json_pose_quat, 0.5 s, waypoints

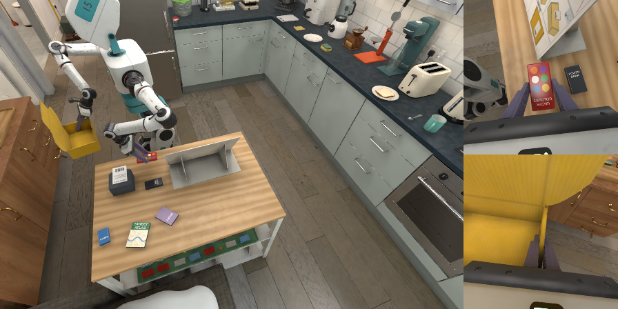R 457 -38 865, 61 0 -79, 0 -100 0, 9. L 149 436 875, -41 12 -91, 28 96 0, 55. Base. Camera 181 1412 1913, -35 -55 -76, -86 51 2
{"right": {"position": [0.457, -0.038, 0.865], "rotation": [0.001, 0.946, 0.002, 0.325], "gripper": 0.009}, "left": {"position": [0.149, 0.436, 0.875], "rotation": [0.214, -0.138, -0.967, -0.031], "gripper": 0.055}, "base": [0.000, 0.000, 0.000]}

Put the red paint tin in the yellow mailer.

{"right": {"position": [0.457, -0.038, 0.866], "rotation": [-0.001, 0.946, 0.001, 0.325], "gripper": 0.000}, "left": {"position": [0.182, 0.403, 0.946], "rotation": [0.217, -0.027, -0.976, -0.007], "gripper": 0.045}}
